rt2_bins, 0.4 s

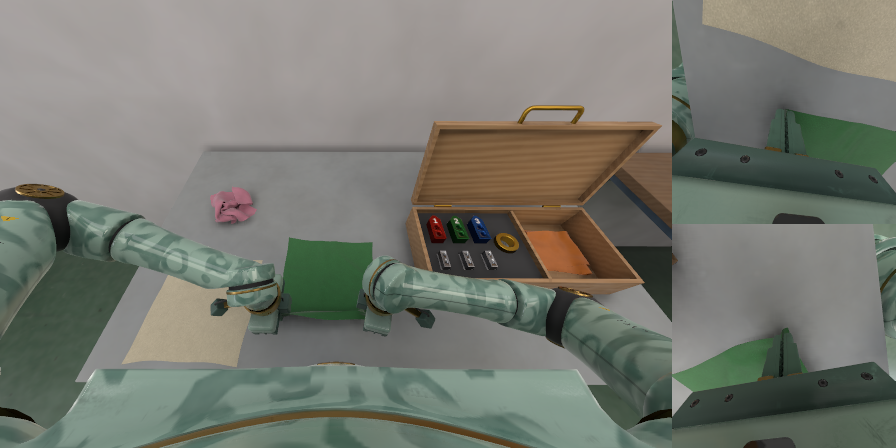R 258 -89 27, 0 0 -100, -97 24 0, 2. L 258 140 24, 0 0 -100, 100 -1 0, 2. Base. Head 0 54. Camera 123 0 593, 58 0 -81, 0 -100 0

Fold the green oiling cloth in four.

0 128 128 128 128 128 128 190 128 128 128 128 128 128 191 128 128 128 128 128
